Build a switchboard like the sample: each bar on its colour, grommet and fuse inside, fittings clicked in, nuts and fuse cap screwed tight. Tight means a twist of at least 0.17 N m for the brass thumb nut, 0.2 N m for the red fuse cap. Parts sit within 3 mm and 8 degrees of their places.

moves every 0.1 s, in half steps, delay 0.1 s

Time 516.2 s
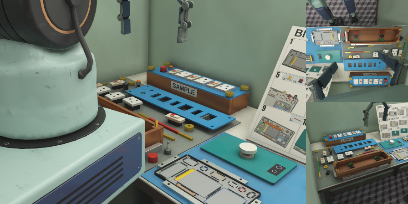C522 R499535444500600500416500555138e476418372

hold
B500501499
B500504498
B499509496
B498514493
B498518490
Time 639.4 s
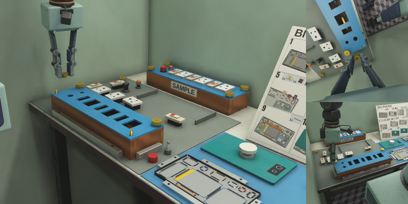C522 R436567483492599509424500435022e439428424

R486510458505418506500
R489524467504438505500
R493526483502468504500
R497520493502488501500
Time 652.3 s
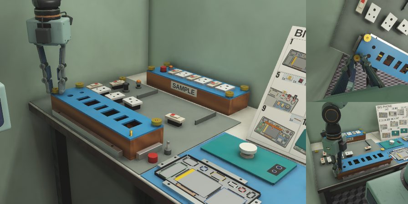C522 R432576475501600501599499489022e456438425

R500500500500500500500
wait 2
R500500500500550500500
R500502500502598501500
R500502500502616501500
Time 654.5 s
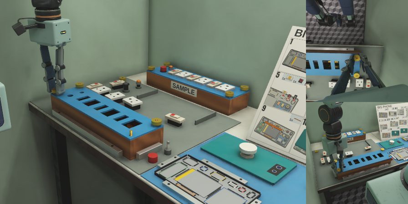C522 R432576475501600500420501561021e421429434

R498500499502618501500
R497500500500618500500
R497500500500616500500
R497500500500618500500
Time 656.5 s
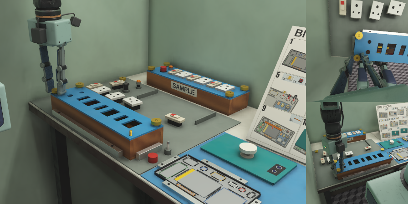C522 R432576475501600501589500454030e394434441

R500500500500450500500
R500500500500408500500
R500500500500388500500
R500500500500384500500
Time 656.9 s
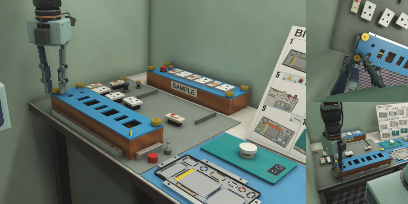C522 R432576475501600501599499489030e398433440

R500500500500384500500
R501500498500382500500
R500500500500382500500
R500500500500384500500
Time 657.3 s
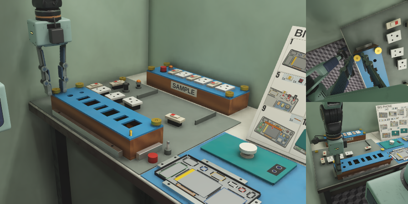C522 R432576475501600501572499570030e407431438

R500500500500382500500
R500500500500384500500
R500500500498384499500
R500500500498384499500
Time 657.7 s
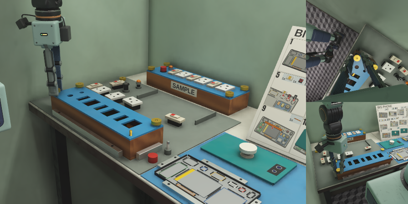C522 R432577475501600501492499600030e415429436

R500500500500384500500
R500500500500384500500
R500500500500382500500
R500500500500384500500
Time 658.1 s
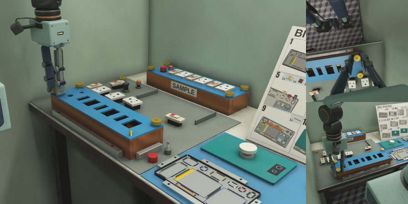C522 R432577475501600501418500557030e422429434

R501500498500384500500
R498500499498384499500
R500500500498384499500
R500500500498382499500
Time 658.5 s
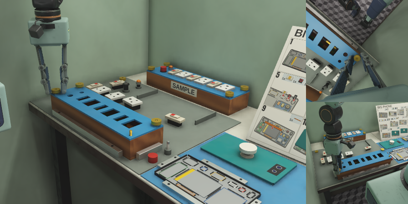C522 R432576475501600501404501474030e429429432

R501500498500382500500
R500500500500384500500
R500502500500384500500
R500502500498384499500
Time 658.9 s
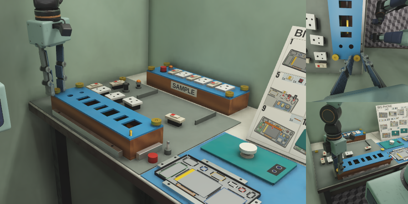C522 R432576475501600501459501409030e438431430

R500500500498384499500
R500500500498384499500
R500500500500384500500
R500500500500384500500
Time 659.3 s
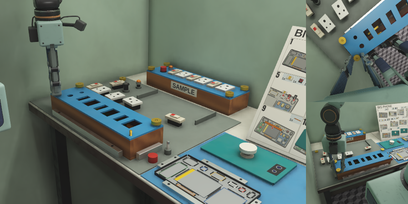C522 R432577475501600501545500411030e446433428

R500500500498382499500e539518491
R500500500498390499485
R500500500500432500500
R501502498499476502500
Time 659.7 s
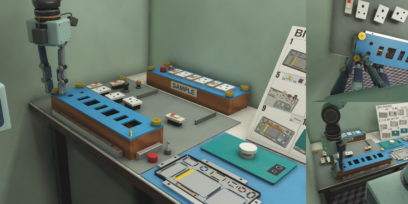C522 R432577475501600501597499475029e455437425

R500500500
R500500500500500500500
hold
hold
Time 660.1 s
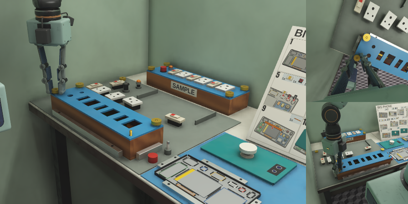C522 R432577475501600500599499486023e457438425

hold
R500500500500548500500
R500500500502594501500
R500500500502610501500
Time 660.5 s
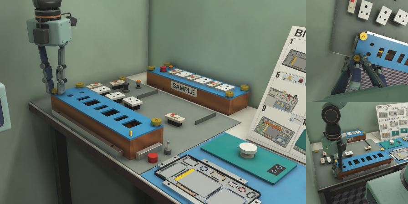C522 R432577475501600500593500463023e455437425

R500500500500612500500
R500500500500612500500
R500500500500612500500
R500500500500612500500
